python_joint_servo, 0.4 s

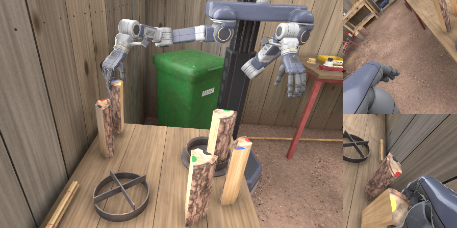R joints 90 84 -69 58 72 -66 1, 407 -723 237, 0 0 -100, 80 -60 0, 36, tips 15 10 125, 15 78 125, 6 44 66, -9 40 59, -21 40 53. L joints -71 58 41 99 -55 -99 2, 464 -38 254, 0 0 -100, -100 0 0, 96, tips 15 12 123, 21 -106 124, 4 -106 125, -13 -107 122, -28 -104 102. Torso joints 550. Base. Camera 1267 -598 586, -87 11 -48, 10 99 5
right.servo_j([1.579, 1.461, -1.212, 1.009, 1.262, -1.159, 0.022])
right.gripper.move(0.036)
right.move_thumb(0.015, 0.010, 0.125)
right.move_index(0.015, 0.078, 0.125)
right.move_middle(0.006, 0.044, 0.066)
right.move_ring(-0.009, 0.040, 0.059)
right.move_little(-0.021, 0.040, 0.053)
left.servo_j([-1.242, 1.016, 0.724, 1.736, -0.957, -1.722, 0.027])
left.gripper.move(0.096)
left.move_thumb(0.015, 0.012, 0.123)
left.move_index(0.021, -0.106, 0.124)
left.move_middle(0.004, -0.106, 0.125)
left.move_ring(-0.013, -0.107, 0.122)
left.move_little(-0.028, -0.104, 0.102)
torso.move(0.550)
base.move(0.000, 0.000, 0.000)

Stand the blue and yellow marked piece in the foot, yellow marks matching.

right.servo_j([1.501, 1.531, -1.233, 1.150, 1.248, -1.227, 0.220])
right.gripper.move(0.022)
right.move_thumb(0.017, 0.038, 0.120)
right.move_index(0.018, 0.050, 0.118)
right.move_middle(0.006, 0.045, 0.063)
right.move_ring(-0.010, 0.042, 0.056)
right.move_little(-0.021, 0.041, 0.052)
left.servo_j([-1.243, 1.013, 0.725, 1.736, -0.955, -1.720, 0.028])
torso.move(0.551)
